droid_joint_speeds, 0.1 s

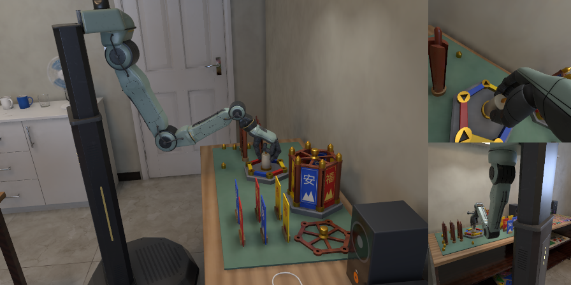R joints 31 16 101 2 -81 0, 599 -276 95, 0 3 -100, 86 -50 -1, 32, tips 20 29 149, 31 80 150, 8 80 150, -14 51 68. Torso joints 630. Base. Camera -174 -1520 774, 36 85 -38, 91 -41 -7

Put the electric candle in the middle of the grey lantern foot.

[0.00, 0.00, 0.00, 0.00, 0.00, 0.00, 0.71, 0.000, -0.011, 0.000, 0.000, 0.000, 0.000, -0.001, 0.010, 0.000, 0.000, 0.000, 0.000, 0.000, 0.000, 0.000, 0.00]
